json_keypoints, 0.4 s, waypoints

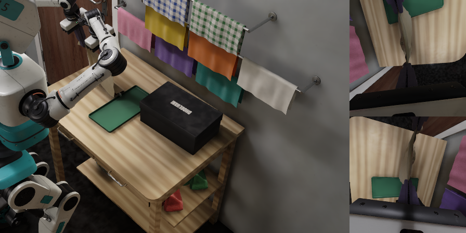R 499 -58 212, 24 0 -97, 97 -1 24, 2. L 500 117 211, 24 0 -97, -97 1 -24, 2. Base. Camera -542 -1353 1480, 55 46 -70, 69 -72 7
{"right": {"points": [469.2, -58.2, 328.3, 488.0, -58.3, 209.3, 509.3, -58.4, 214.7]}, "left": {"points": [471.1, 116.1, 327.9, 489.2, 116.7, 208.7, 510.5, 116.5, 214.0]}, "base": [0.0, 0.0, 0.000]}

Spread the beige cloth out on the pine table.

{"right": {"points": [490.5, -55.9, 355.7, 518.2, -56.3, 238.6, 537.2, -56.6, 244.7]}, "left": {"points": [492.4, 118.3, 355.4, 519.6, 118.7, 238.1, 538.6, 118.5, 244.2]}, "base": [-0.2, -0.1, 0.000]}
